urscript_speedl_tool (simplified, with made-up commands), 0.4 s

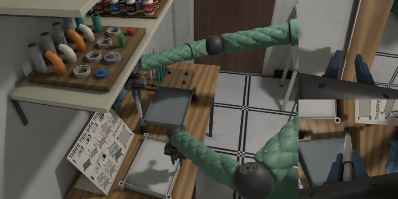R -168 1025 1219, 0 100 0, -99 0 14, 20. L 22 1208 902, 1 100 0, 93 -1 -37, 30. Base. Camera 1298, -6 65 76, 100 10 0

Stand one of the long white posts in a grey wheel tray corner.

right: speedl(in_tool([-0.006, -0.001, 0.027, 0.00, 0.00, 0.00]), a=5)
right: rq_move(255)
left: speedl(in_tool([0.000, 0.000, 0.000, 0.00, 0.00, 0.00]), a=5)
left: rq_move(186)
set_base([0.000, 0.000, 0.000])
